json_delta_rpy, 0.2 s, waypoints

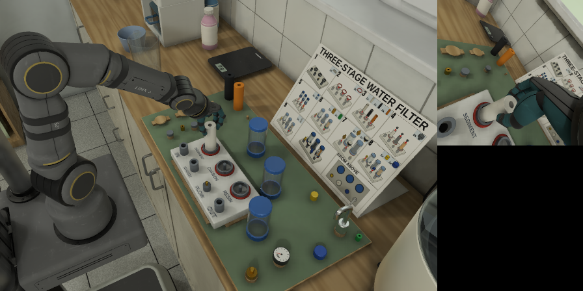R 444 88 129, -1 -3 -100, 94 34 -2, 29, tips 13 19 104, 18 61 105, 3 60 104. Base. Camera 133 -571 822, 32 61 -72, 89 -46 -1

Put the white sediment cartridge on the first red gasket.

{"arm": {"position": {"x": 0.1, "y": 0.1, "z": -0.1}, "grip": 0.45, "thumb": {"thumb_x": 0.0, "thumb_y": -5.5, "thumb_z": 0.0}, "index": {"index_x": 0.0, "index_y": 5.5, "index_z": 0.0}, "middle": {"middle_x": 0.0, "middle_y": 6.5, "middle_z": 0.0}}}
